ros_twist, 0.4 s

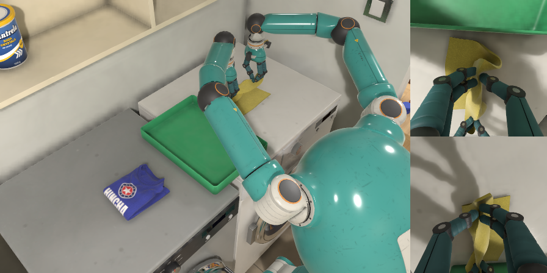R 606 -211 58, -2 -3 -100, -100 -9 2, 0, tips 0 -9 144, 12 9 146, -12 9 145. L 597 -56 59, -1 -7 -100, 100 9 -1, 2, tips 0 10 144, 12 -10 146, -12 -8 145. Base. Camera -213 726 1003, 53 -44 -72, -65 -76 -1

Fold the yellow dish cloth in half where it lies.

right_twist: {linear: {x: -0.026, y: 0.000, z: -0.024}, angular: {x: 0.00, y: 0.08, z: 0.00}}
right_gripper: {position: 0.000}
right_thumb: {thumb_x: 0.000, thumb_y: 0.000, thumb_z: 0.000}
right_index: {index_x: 0.000, index_y: 0.000, index_z: 0.000}
right_middle: {middle_x: 0.000, middle_y: 0.000, middle_z: 0.000}
left_twist: {linear: {x: -0.025, y: -0.004, z: -0.027}, angular: {x: -0.02, y: 0.05, z: 0.00}}
left_gripper: {position: 0.000}
left_thumb: {thumb_x: 0.000, thumb_y: 0.000, thumb_z: 0.000}
left_index: {index_x: 0.000, index_y: 0.000, index_z: 0.000}
left_middle: {middle_x: 0.000, middle_y: 0.000, middle_z: 0.000}
cmd_vel: {linear: {x: 0.000, y: 0.000}, angular: {z: 0.000}}
